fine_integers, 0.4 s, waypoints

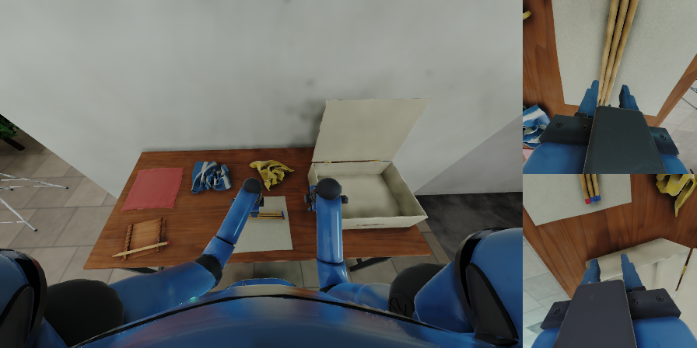R 447 -236 184, 27 -3 -96, 96 0 27, 40. L 470 16 75, 0 0 -100, -100 0 0, 39. Base. Camera 104 -4 874, 60 -2 -80, -4 -100 0
44681,-23555,18437,20687,20518,2500,4028,47037,1580,7485,-22183,22237,-89,3932,0,0,0

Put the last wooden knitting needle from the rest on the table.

44664,-23530,18462,20684,20514,2492,4028,44310,11764,7801,-22634,21756,-107,3932,-8,17,2
